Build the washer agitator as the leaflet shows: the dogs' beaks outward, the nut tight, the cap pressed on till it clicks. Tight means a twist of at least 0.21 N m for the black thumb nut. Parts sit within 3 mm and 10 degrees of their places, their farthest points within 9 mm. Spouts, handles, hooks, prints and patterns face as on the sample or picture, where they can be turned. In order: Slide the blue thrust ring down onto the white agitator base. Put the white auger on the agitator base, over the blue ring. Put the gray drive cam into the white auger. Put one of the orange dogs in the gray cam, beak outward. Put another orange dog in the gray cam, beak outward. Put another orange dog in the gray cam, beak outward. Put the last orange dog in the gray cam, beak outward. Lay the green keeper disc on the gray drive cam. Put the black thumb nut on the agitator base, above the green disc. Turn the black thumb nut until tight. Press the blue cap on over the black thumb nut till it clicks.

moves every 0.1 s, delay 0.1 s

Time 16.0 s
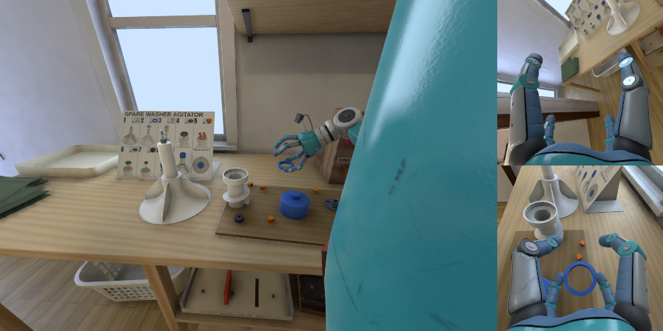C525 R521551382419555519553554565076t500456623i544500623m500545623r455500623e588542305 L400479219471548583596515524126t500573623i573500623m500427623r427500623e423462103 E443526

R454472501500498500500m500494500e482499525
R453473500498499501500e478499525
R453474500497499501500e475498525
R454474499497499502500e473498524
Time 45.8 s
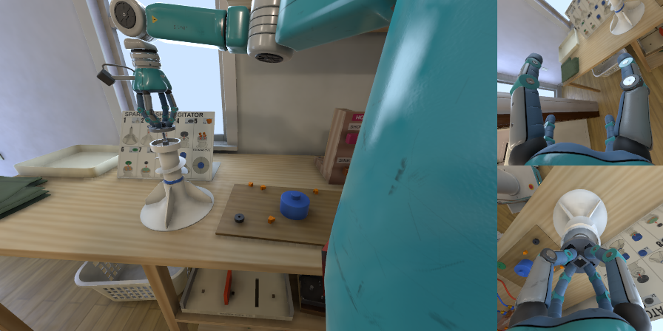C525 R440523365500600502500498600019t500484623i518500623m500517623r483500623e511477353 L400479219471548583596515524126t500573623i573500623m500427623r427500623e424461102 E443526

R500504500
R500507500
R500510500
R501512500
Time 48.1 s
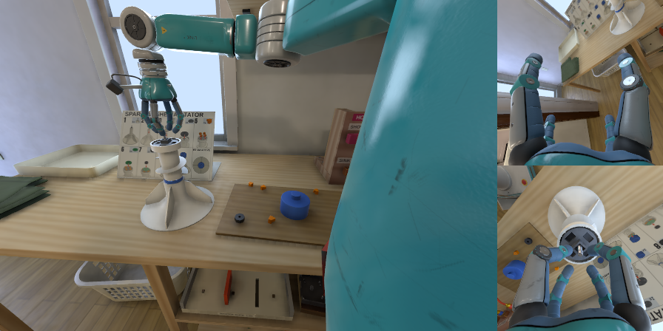C525 R444524368493599509496491599037t500475623i525500623m500525623r475500623e524477357 L400479219471548583596515524126t500573623i573500623m500427623r427500623e424461102 E443526

R548509520512497509500
R547521518511495507500
R544528516509493505500
R542532514506492502500
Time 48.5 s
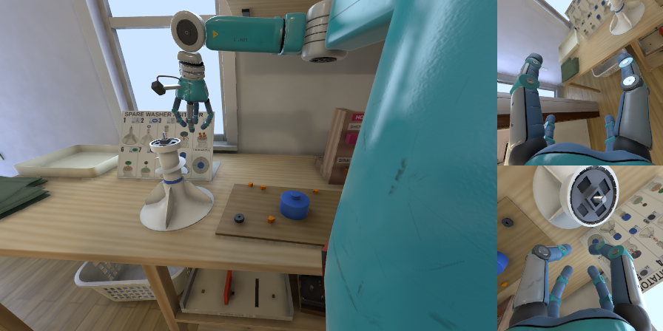C525 R464530376479595525493473596039t500474623i526500623m500526623r474500623e549477360 L400479219471548583596515524126t500573623i573500623m500427623r427500623e423461102 E443526

R540535513503491499500
R539537513501490497500
R537539512498491495500
R536541511495491493500
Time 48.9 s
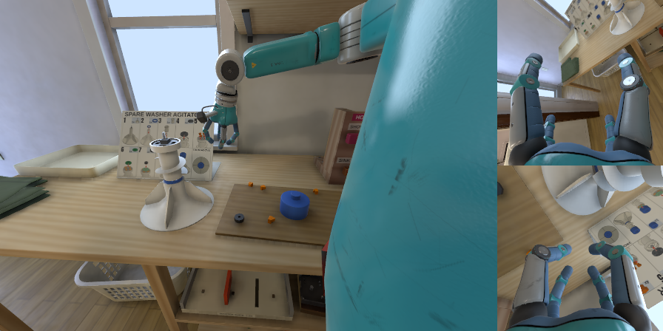C525 R481545382478594525479470593039t500474623i526500623m500526623r474500623e563478358 L400479219471548583596515524126t500573623i573500623m500427623r427500623e423461103 E443526

R534542511493492492500
R532544510490494492500
R527546507488495491500
R521546506487496491500
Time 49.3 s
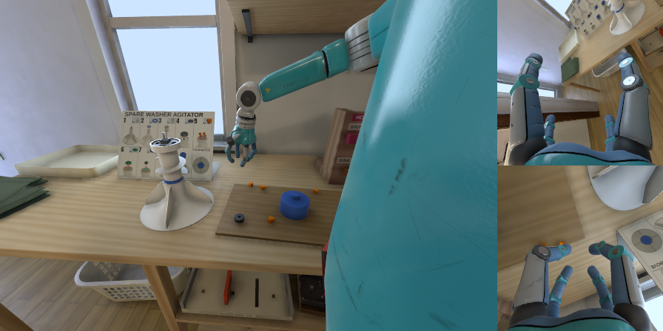C525 R495564386487598511467485593039t500474623i526500623m500526623r474500623e564484358 L400479219471548583596515524126t500573623i573500623m500427623r427500623e423461103 E443526

R514542504488497491500
R507531502491498494500
R502517500495499497500
hold
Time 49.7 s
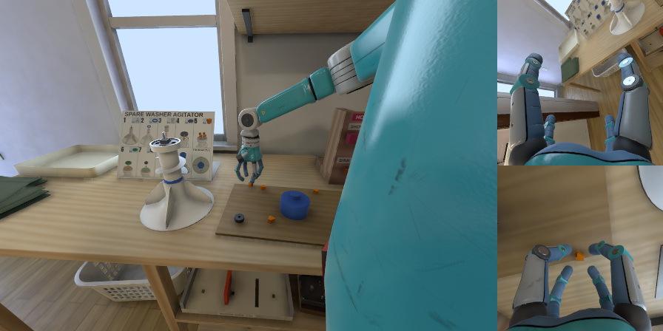C525 R500580388497600496462503593039t500474623i526500623m500526623r474500623e557494357 L400479219471548583596515524126t500573623i573500623m500427623r427500623e423461102 E443526

R501500499500500499500
hold
hold
R499504502500502500500
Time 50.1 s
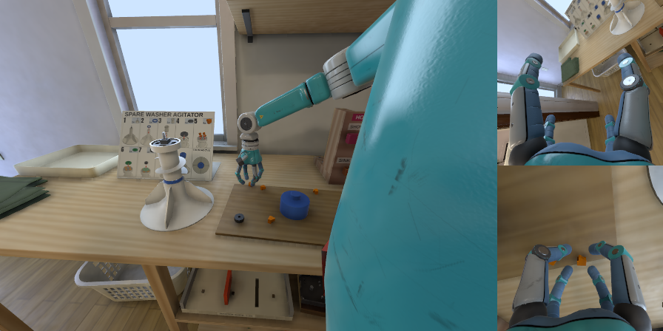C525 R500581387498600495462504593039t500474623i526500623m500526623r474500623e556494357 L400479219471548583596515524126t500573623i573500623m500427623r427500623e423461103 E443526

R499509503500503500500
R500511502
R501509501
R500505500
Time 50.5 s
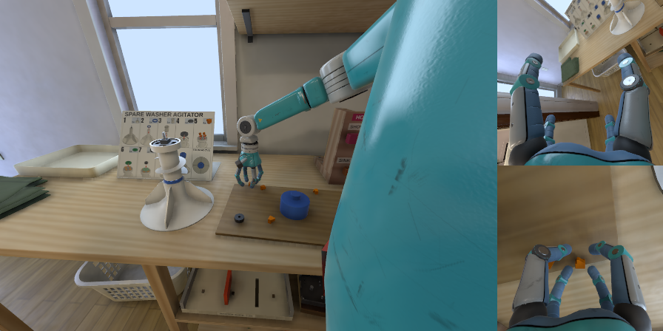C525 R500585389498600495465504594039t500474623i526500623m500526623r474500623e554498357 L400479219471548583596515524126t500573623i573500623m500427623r427500623e423461102 E443526

R500501500
hold
Rt500505500i496500500m500496500r505500500
Ri495500500m500495500r506500500
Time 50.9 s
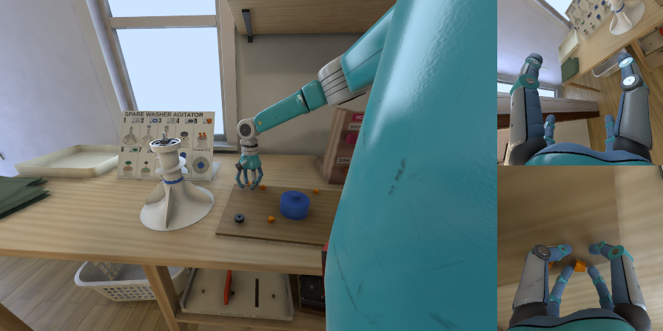C525 R500586389498600495465504594037t500475623i526500623m500526623r475500623e554498357 L400479219471548583596515524126t500573623i573500623m500427623r427500623e423461102 E443526

Rt500506500i495500500m500495500
Rt500501499i499500499m500499499r502500499
Rt500506498i492500497m500492497r508500497
Rt500502500i497500500m500497500r502500500
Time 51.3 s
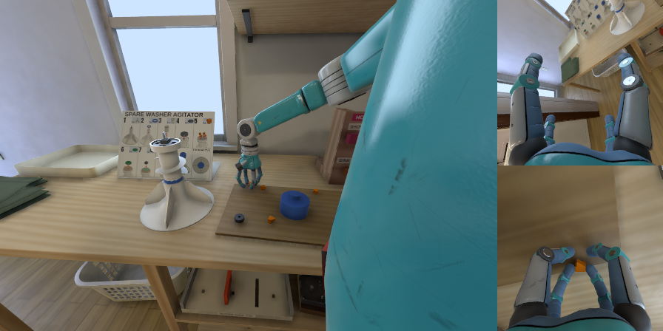C525 R500586389498600495465504594027t500480622i521500622m500521622r480500623e554498357 L400479219471548583596515524126t500573623i573500623m500427623r427500623e423461102 E443526

Rt500506498i492500497m500492497r509500497
Rt500510495i486500493m500484492r517500492
Rt500498501i501500501m500499500r500500501
R500493500r498500501
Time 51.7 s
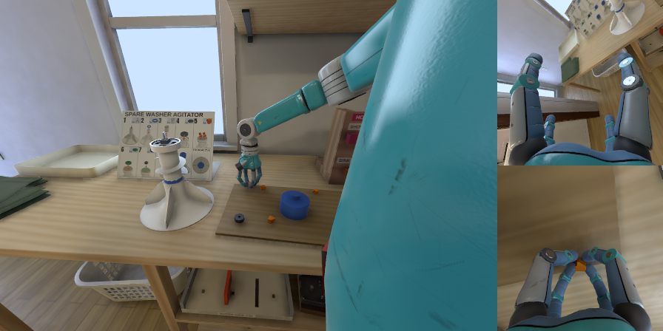C525 R500586389498600495465504594017t500488620i510500618m500519622r483500623e554498357 L400479219471548583596515524126t500573623i573500623m500427623r427500623e423461103 E443526

R500488500m500500502
R500485500
R500487499
R501492499
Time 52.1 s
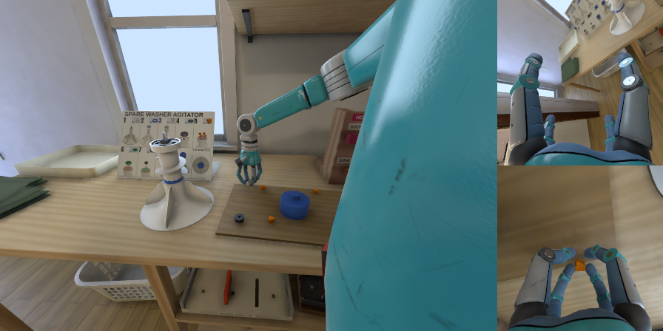C525 R499582389498600495465504594026t500481623i518500623m500520624r480500624e555495357 L400479219471548583596515524126t500573623i573500623m500427623r427500623e423461103 E443526

Rm500498499
Rm500497499r501500499
R500499500
Rm500498499r502500499
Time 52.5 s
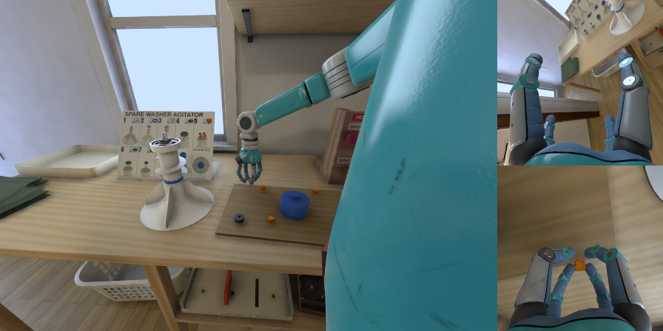C525 R500581389498600495465504594025t500481623i518500623m500519624r480500623e556495357 L400479219471548583596515524126t500573623i573500623m500427623r427500623e423461103 E443526

hold
R500497499500501500500m500498498
R500490499501504500500
R497480499501507500500r503500499
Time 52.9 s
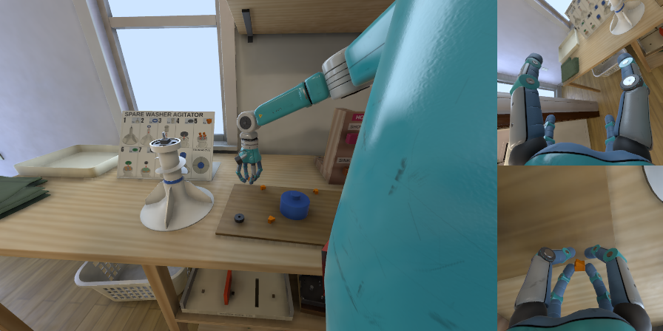C525 R499580388498600495467504594025t500481623i518500623m500519623r480500623e556494357 L400479219471548583596515524126t500573623i573500623m500427623r427500623e423461102 E443526

R490468498501511501500m500498499
R483460496501515501500
R475457494502517502500r503500499
R468458492502518502500
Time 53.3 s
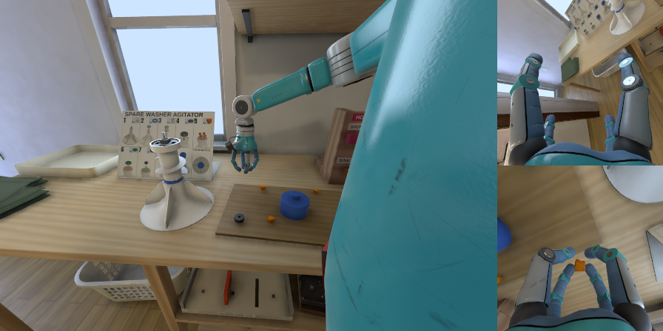C525 R492565387495600498487501599025t500481623i518500623m500519623r480500623e556487359 L400479219471548583596515524126t500573623i573500623m500427623r427500623e423461103 E443526

R464461492501519503500r504500499
R462463492501518505500m500498500
R461465492501517506500e482491502
R460465492501518506500e478489502
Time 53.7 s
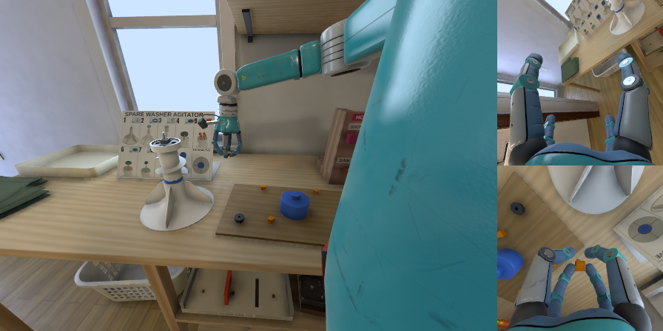C525 R476549384489599502514500599025t500481623i518500623m500520623r481500623e549482360 L400479219471548583596515524126t500573623i573500623m500427623r427500623e423461102 E443526

R461466493500518507500m500497499e479491501
R460466493500517508500e478495500
R460466492500517508500
R460466491500517508500m500496499
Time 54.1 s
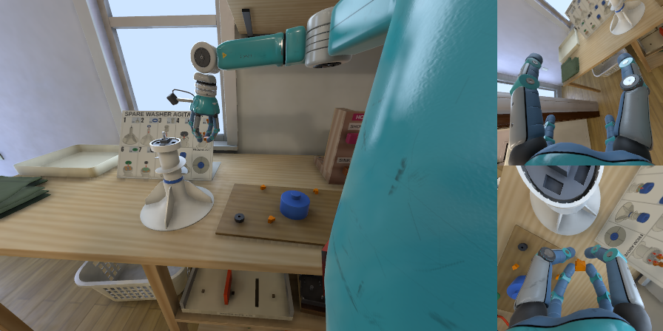C525 R459535381479598506538503592025t500481623i518500623m500520623r481500623e540479360 L400479219471548583596515524126t500573623i573500623m500427623r427500623e423461102 E443526

R460466488500517507500
R460469486500517507500
R459477479500517507500
R462487473499516506500
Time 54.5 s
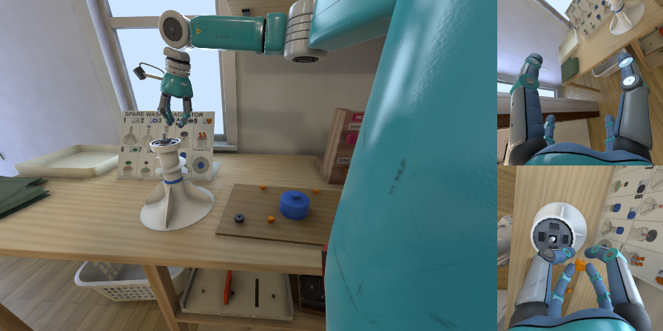C525 R441522374472595512560508580025t500481623i518500623m500519624r481500623e528477358 L400479219471548583596515524126t500573623i573500623m500427623r427500623e423461102 E443526

R472502472499514505500
R483515477499511504500
R494520486500506502500m500496498
R499518495500502501500
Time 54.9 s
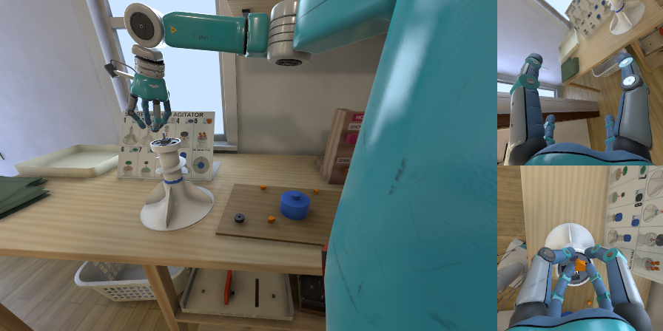C525 R432527365469594515571512569025t500481623i518500623m500519624r481500623e521480356 L400479219471548583596515524126t500573623i573500623m500427623r427500623e423461102 E443526

R501510499
hold
hold
hold
hold
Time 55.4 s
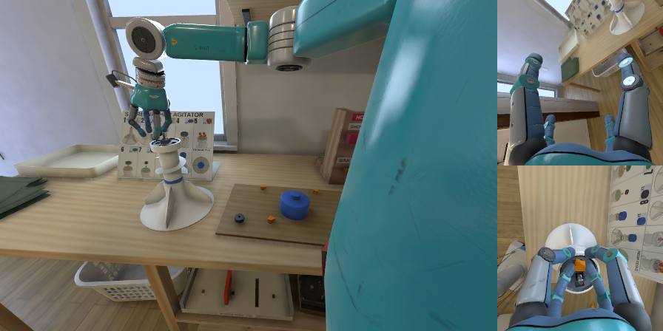C525 R432530365468594515571513569024t500481623i518500623m500519623r481500623e521481356 L400479219471548583596515524126t500573623i573500623m500427623r427500623e423461102 E443526

R501502499499497498500r503500498
R501505498497495497500
R500505498498496497500
R501503499
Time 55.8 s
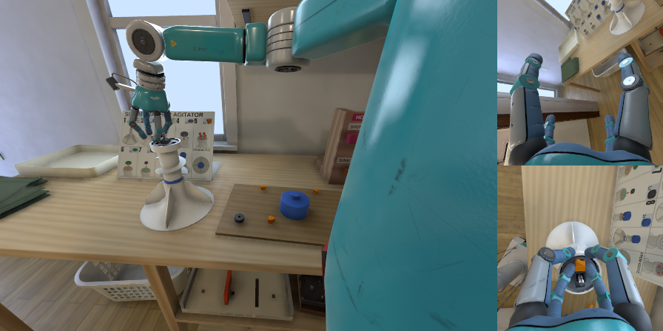C525 R432532364471595511568512572024t500481623i518500623m500519623r481500623e520482356 L400479219471548583596515524126t500573623i573500623m500427623r427500623e423461102 E443526

R502501499500500500500
R502500499499500499500
R500501500497500494500
R497503501494500489500
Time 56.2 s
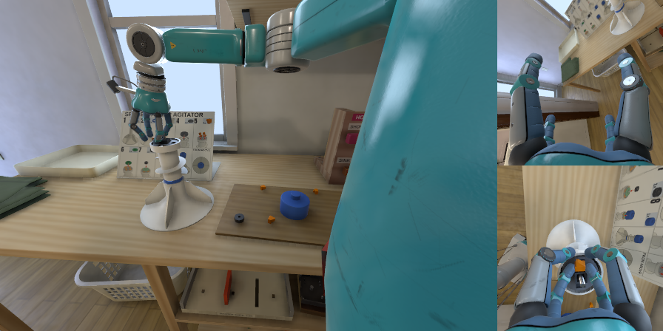C525 R432533364475596510568511572024t500481623i518500623m500519623r481500623e518482355 L400479219471548583596515524126t500573623i573500623m500427623r427500623e423461102 E443526

R496504501493500487500r504500499
R497503501494500488500
R499501500496500493500
Rr503500500
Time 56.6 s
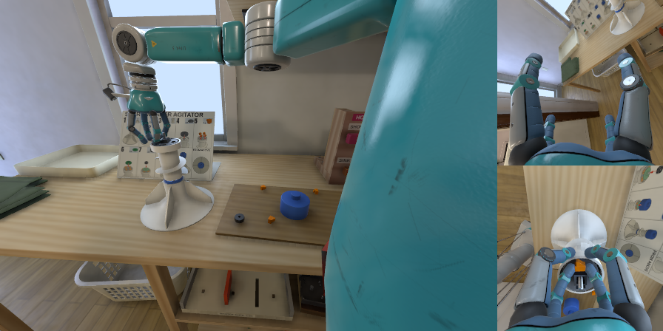C525 R431534365490599501570506571024t500481623i518500623m500519623r481500623e508481351 L400479219471548583596515524126t500573623i573500623m500427623r427500623e423461103 E443526

Rm500497499
hold
hold
Rt500494500i507500501m500503500r497500500
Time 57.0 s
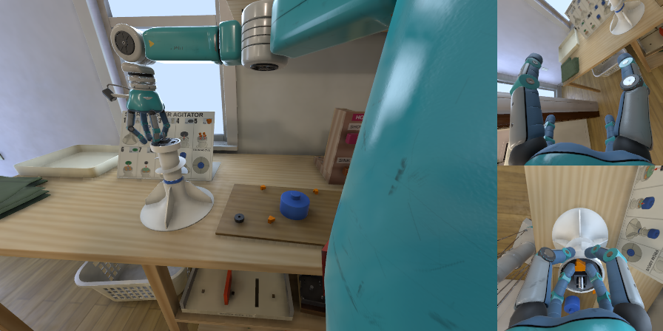C525 R431534365490600501570506571024t500481623i518500623m500519623r482500623e508481350 L400479219471548583596515524126t500573623i573500623m500427623r427500623e423461103 E443526

Rm500504500r495500500
Ri505500500m500505500r494500500
Rm500504500r494500500
R501498500m500505501
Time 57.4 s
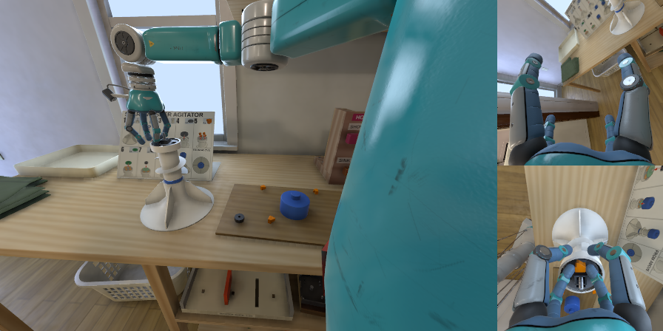C525 R431534365490600501570506571033t500475623i524500623m500522622r478500622e508481350 L400479219471548583596515524126t500573623i573500623m500427623r427500623e423461103 E443526

R501490500m500504501r495500501
R503478501501501501500t500499500i502500500m500506501r494500501
R510465502505505505500m500502500r498500501
R521462505508509508500i502500500
